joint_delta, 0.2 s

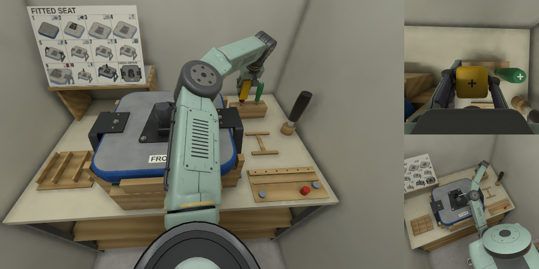R joints -3 109 108 54 83 71 128, 942 -261 897, 42 0 -91, 1 -100 1, 41. Torso joints 598. Base. Head -4 47. Camera 235 -5 1327, 68 -5 -73, -7 -100 0

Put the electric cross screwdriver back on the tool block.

R500501502500497499500491
